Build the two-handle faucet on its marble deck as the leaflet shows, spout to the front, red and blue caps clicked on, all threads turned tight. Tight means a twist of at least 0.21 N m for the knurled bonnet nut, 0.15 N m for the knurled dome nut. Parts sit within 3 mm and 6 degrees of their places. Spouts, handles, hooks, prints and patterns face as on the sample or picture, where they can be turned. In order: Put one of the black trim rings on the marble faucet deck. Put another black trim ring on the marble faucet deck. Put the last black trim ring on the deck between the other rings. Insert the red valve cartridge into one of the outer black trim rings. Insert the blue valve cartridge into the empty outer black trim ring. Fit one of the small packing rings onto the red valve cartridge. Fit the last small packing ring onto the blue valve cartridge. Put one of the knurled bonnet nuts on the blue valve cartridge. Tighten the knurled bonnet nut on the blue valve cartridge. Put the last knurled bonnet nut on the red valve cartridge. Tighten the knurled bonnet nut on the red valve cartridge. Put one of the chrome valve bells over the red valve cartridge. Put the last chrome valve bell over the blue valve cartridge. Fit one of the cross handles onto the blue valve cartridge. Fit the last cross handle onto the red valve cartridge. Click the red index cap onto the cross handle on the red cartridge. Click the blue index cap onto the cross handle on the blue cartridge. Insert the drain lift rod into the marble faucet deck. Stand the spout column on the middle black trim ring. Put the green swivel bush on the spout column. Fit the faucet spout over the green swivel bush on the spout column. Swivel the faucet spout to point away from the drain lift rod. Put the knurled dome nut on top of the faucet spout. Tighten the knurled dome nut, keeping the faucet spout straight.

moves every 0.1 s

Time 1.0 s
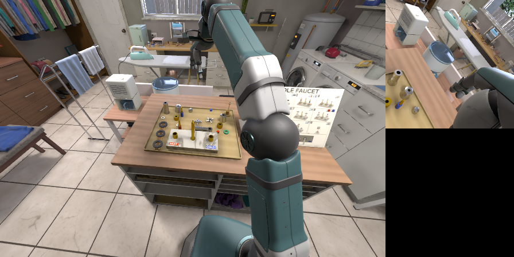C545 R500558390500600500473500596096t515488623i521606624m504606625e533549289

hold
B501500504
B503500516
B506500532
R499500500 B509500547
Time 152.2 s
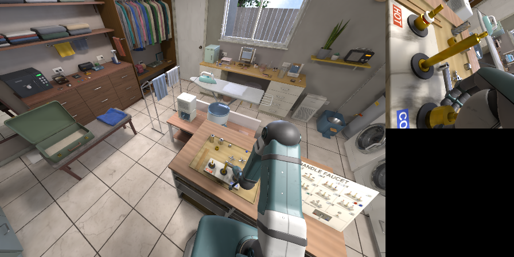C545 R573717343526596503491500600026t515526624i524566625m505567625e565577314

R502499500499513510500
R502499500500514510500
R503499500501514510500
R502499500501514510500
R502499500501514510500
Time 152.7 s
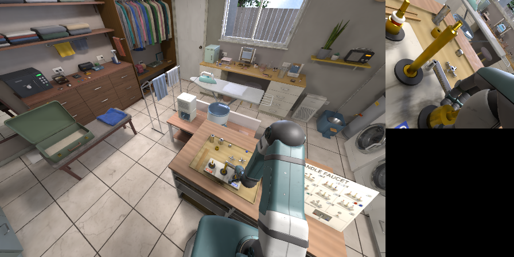C545 R573717343508600499517500599026t515526624i524566625m505567625e567576313

R502499499502514509500
R502499499503514509500
R502500499503514509500
R502500499503514509500
R501500498504514509500
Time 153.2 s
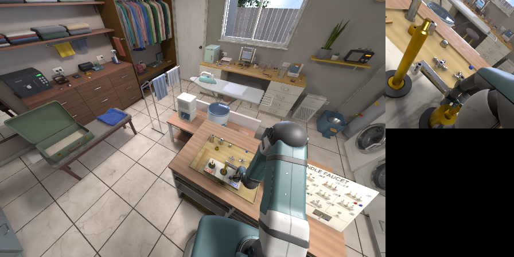C545 R574717343491599504542500591026t516525624i524566625m505566625e569577312

R501500498505514509500
R501500498505514509500
R501500498505513509500
R500500497506513508500t501524492m501489496
R500500497507512508500
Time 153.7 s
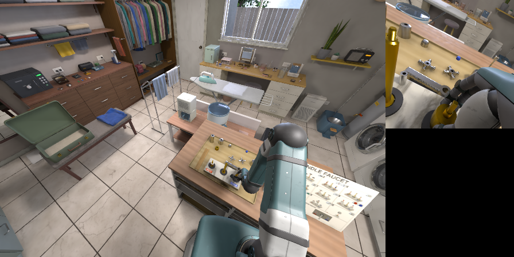C546 R574717343478596519564500577026t515526624i524566625m506567625e571579313

R500500498504508505500
hold
hold
R500500500
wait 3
Rt502520494i498490497m499490497
R499500499501501501500t501509498i499496499m500496499
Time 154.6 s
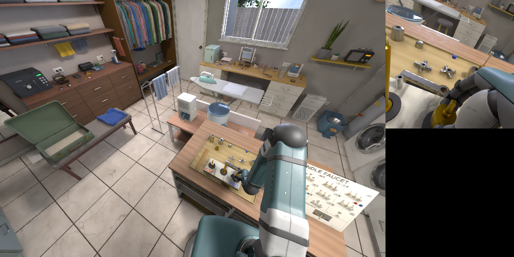C545 R574717343476595522567500574026t515525624i524566625m507566624e572581313

R499500499502502502500t500499500i500501500m500501500
R499500499502503502500t500497500i500503500m500503500
Rt500495500i500504500m500504500
Rt500491500i500510500m500510501
Rt500493500i500510500m500510501
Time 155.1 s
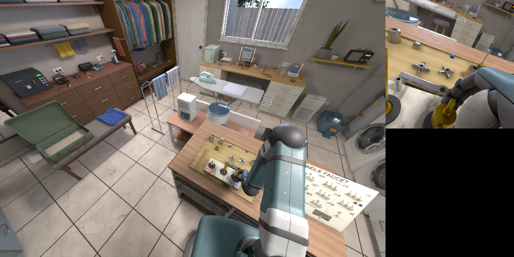C545 R574717343474593525570500572037t515520624i524572626m507572625e572581314

Rt500496500i500506500m500506501
Rm500501500
R500500500499499500500t500499500m499500500
R500499501497495497500m499500500
R499499502495490494500
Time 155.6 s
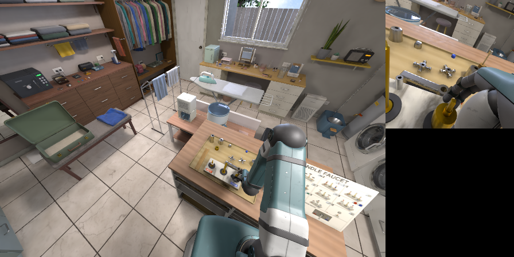C545 R573717343476594522567500574048t515516624i524578626m506578625e572581314

R499499502494488492500
R499499502494487492500m501500500
R499499502494487492500
R499500501495487492500
R498500500496487492500
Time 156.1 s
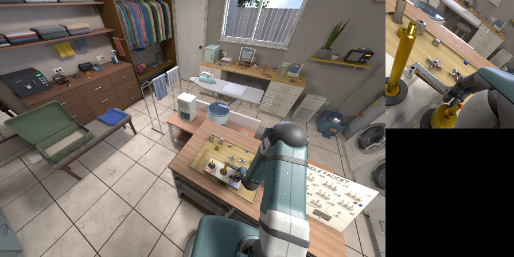C545 R573717343487599507548500588048t515515624i524578626m507578625e570577313

R500500501496488492500
R510500501496490492500
R519500503497493492500
R517500508
R508500512499499499500
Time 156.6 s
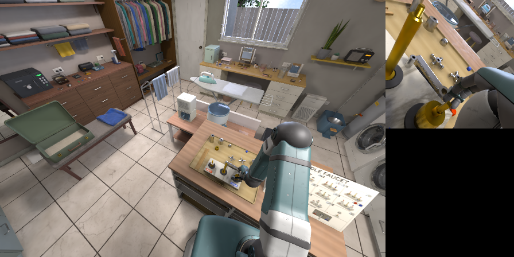C545 R579717345500600500533500594048t515515624i524578626m507578625e571577312

R491500506500497500500
R478500500500494500500
R474500506500493500500t504501501
R477499514501494500500t506502501
R486500505t505505500
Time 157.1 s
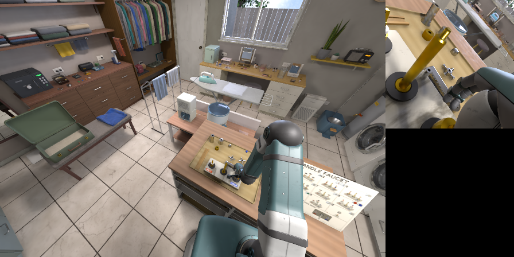C545 R571717349500600500524500597051t515512625i524578626m507578625e566577314

R497500489t503505500
R516500483500505500500t500502500
R531500487500509501500t499500500
R526500499500507501500t498499500
R512500508
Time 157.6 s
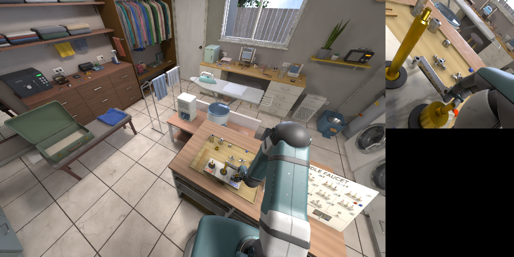C545 R578717344500600500532500595047t516516625i524578626m507578625e571577312

R494500506500498500500
R481500501500495500500
R478499506500494500500t503501500
R480500511500494500500
R488500502t503503500
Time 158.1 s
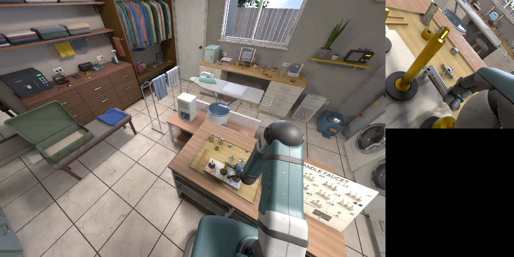C545 R571717348500600500525500597050t515513625i524578626m507578625e566577313

R498500490500500500500
R516500486500505500500t500501500
R530500490500508500500
R525500500500506500500
R511500508
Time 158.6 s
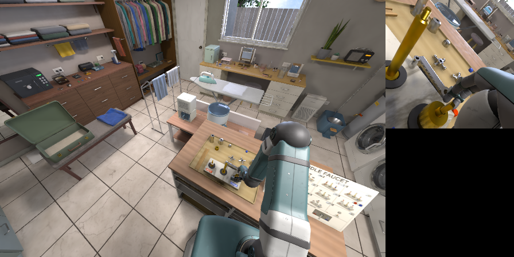C545 R578717344500600500532500595048t515515625i524578626m507578625e571577312

R494500506500498500500
R481500501500495500500
R477500506500494500500
R480500511500494500500t503502500
R488500503
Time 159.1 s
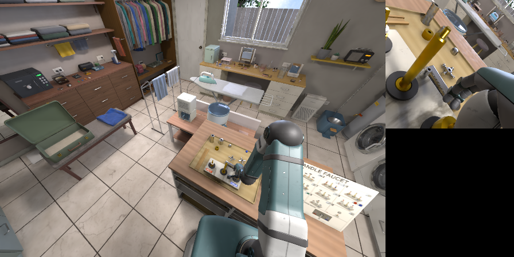C545 R571717348500600500524500597050t515513625i524578626m507578625e566577313

R497499490500500500500t502503500
R506499486500503500500t500501500
R512499490500504500500
R509500495500503500500
R504500499
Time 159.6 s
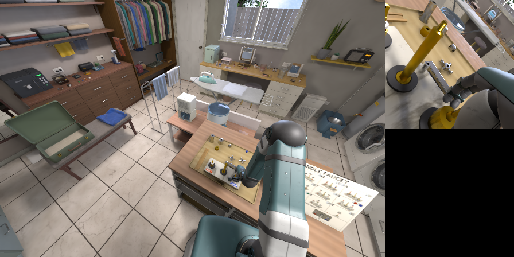C545 R573717344500600500528500596047t515516625i524578626m507578625e568576312

hold
hold
R500500500499495496500m500499500
R499500500498489493500
R498500500498487491500
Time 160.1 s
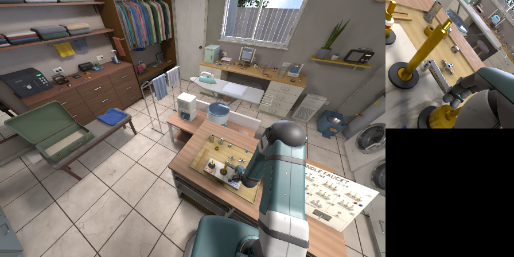C545 R573717343505600499520500598047t515516625i524578626m507577625e567576312

R498500499499487491500
R498501499499487491500
R498501500499487491500
R498500500500487491500
R498500499501488491500
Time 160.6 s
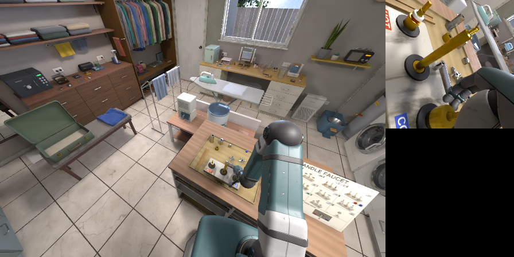C545 R573717343523597501495500600047t515516625i524578626m507577625e566577313

R498501499501488490500
R498501499501488491500
R499500499501493494500
hold
hold
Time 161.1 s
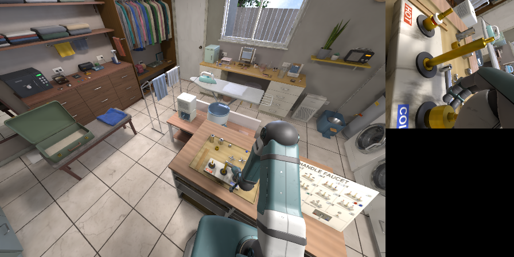C545 R573717343535594507480500598047t515516625i524578626m507577625e565578314

hold
R499500500t500505500i500494500m500495500
hold
Rt500505500i500494500m500495500
Rt500505500i500494500m500495500
Ri500494500m500495500
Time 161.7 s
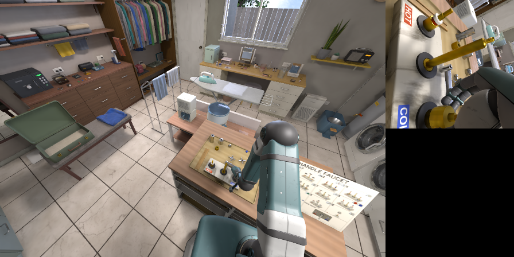C545 R572717343534594507480500598035t516521625i524571626m507571625e564578314

Rt500504500i500494500m500495500
Rt500505500i500494500m500495500
R500500500500501501500t500501500i499498500m500499500
R501500500499505505500t500510497i499495498m499495498
R502500500498510509500t501520494i498491497m499491496
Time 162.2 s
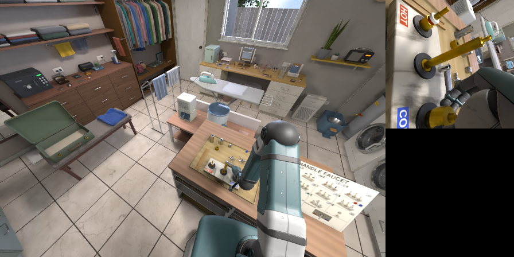C545 R573717343530595504485500599028t515524624i524566626m506568626e565578314

R502500501499513510500t502525492i498488496m499488495
R502499501500514510500
R503499500500514510500t504524492i498488496m500487495
R503499500500514510500
R503499500501514510500
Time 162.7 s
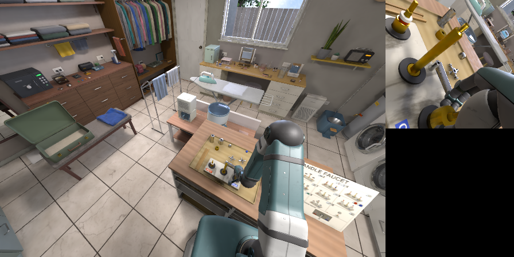C546 R573717343512599499511500599026t514525624i524565625m507567625e566576313

R503499500502514510500
R502499499502514510500
R502500499502514509500
R503500499503514509500
R503500498503515509500t507525493m499487496
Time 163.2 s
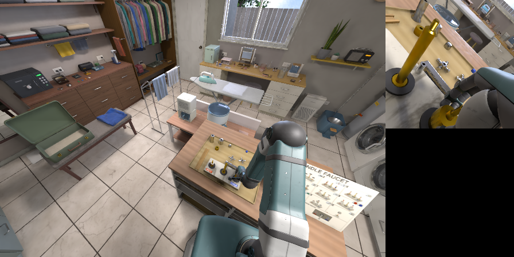C545 R573717343494600503537500593026t512525624i524565625m507567625e568577312

R502500498504514509500
R502500498504514509500
R502500498505514509500
R502500497506514509500t509524493
R502500497506514509500
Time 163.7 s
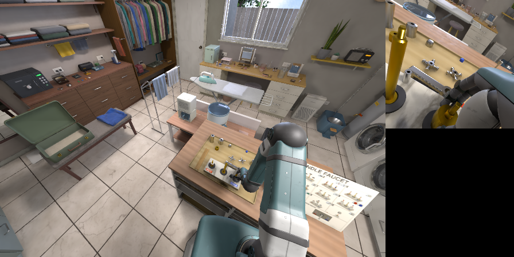C546 R573717343480597515560500580026t511526624i524565625m507568625e570579313

R502501497506513508500t511524492
R501500498504508505500
R501500498
hold
Rt512524493i498487496m499486495
Rt509518495i498490497m499489496
R501500499500501501500t503506499i499497499m500496499
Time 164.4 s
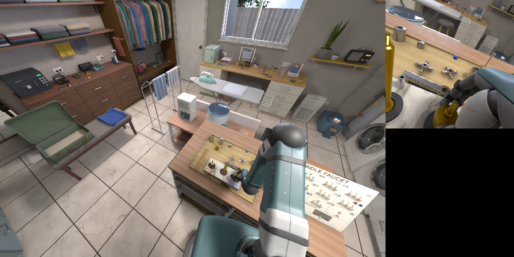C545 R573717343476595522566500575026t512526624i525565625m507568625e571581314

R501500499501502501500t500499500i499501500m500501500
R501500499502503502500t500497500i500503500m500503500
R501500499502504502500t500495500i500505500m500505500
R501500499t502490500i499511499m500510500
Rt503492500i499511499m500507500
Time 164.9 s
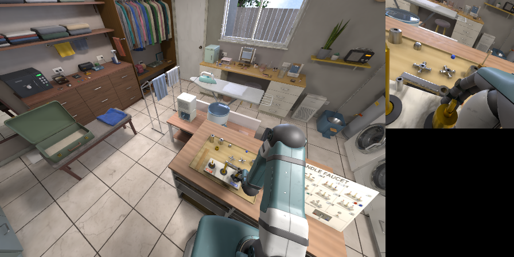C545 R573717343474593525570500572038t511521624i525572625m507575625e572581314

R500500500500500500500t503495500i499506500m500503500
hold
R500500500499499499500
R500500501496494496500i500499500
R500499502494489493500t501501501
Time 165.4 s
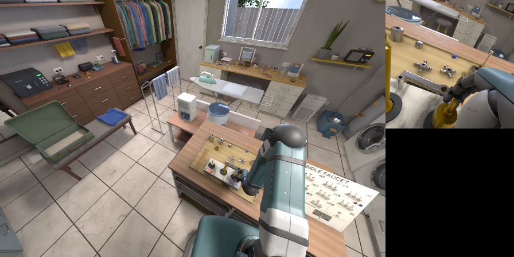C545 R573717343476595522567500575047t514516624i524578625m507578625e571581314

R499499502493486491500
R499499502493485490500
R499499502494485490500
R498499501494485490500
R498500501495485490500
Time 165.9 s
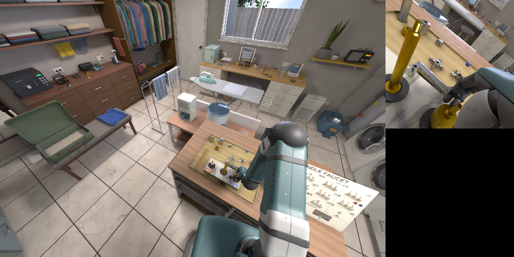C545 R573717343490599505543500590046t515517625i524578625m507578625e569577312

R498500501496484490500
R497500501497484490500
R497500501497485490500
R498500501498485490500
R498499500498486490500
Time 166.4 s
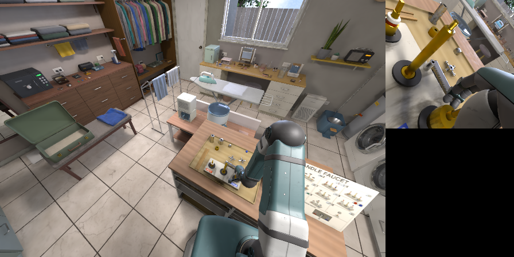C545 R573717343509600499515500599046t515517625i524578625m507578625e567576313

R498500499499491494500
R499500500
hold
hold
Rt500505500i500495500m500495500
hold
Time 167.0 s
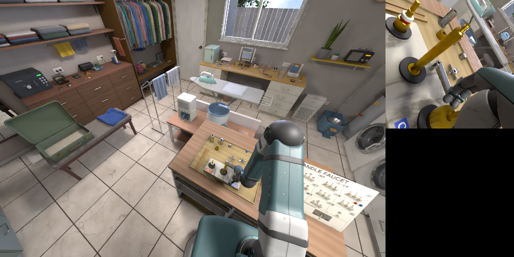C545 R573717343515599499507500600044t515517625i524577625m507577625e566576313

Rt500505500i500495500m500495500
Rt500505500i500495500m500495500
Rt500505500i500495500m500495500
Rt500505500i500495500m500495500
Rt500500499i500495500m500495500
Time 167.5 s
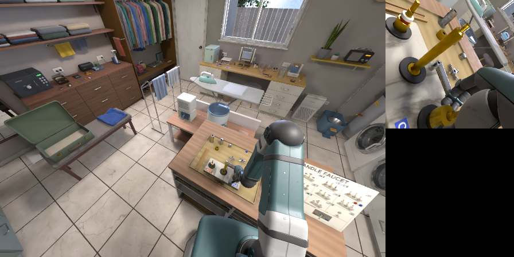C545 R573717343515599499507500600030t515524625i524568625m507569625e566576313

R501500500500501501500i500495500m499500500
R501500500500506504500t501515497i499495499m500494498
R502500499501512508500t503530491i498489496m499489495
R502500499502514510500t503532490i498488496m500487495
R503500500502515510500t504529490
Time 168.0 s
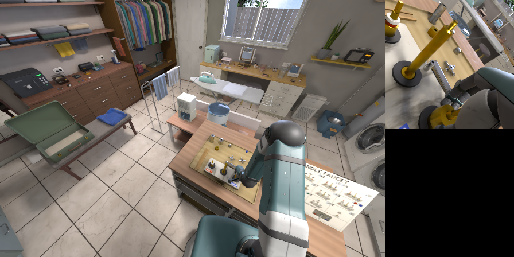C545 R573717343505600499521500598026t512526624i524566625m506568625e567576313

R503500500503515510500t507531488i498486495m499485494
R503500499504515509500t509535486i498485495m499483493
R504500499504515509500t511536485i497484494m499482492
R504500499504514509500
R504500499503509505500t512535485
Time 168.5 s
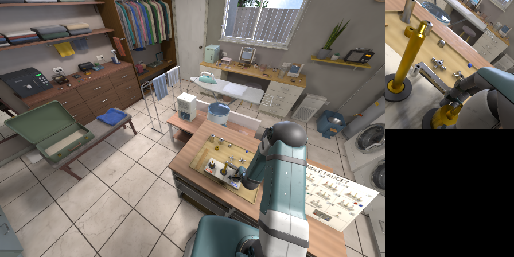C545 R573717343488599507547500588025t510527624i524565625m508569625e569577313

R503500499501504502500
hold
hold
R501500500500500500500t513535485m498481492
hold
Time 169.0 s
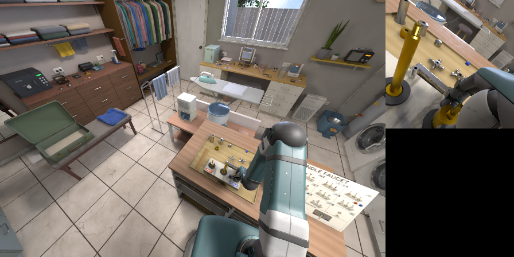C545 R573717343486599508549500587025t512527624i524565625m508569625e569578313

hold
hold
R503500499500502501500t511531488i498487496m498483494
R504500499t504513497i499495499m499493498
R504500499501503502500t499499500i500501500m500501500
R503500498501504502500t499497500i500503500m500503500
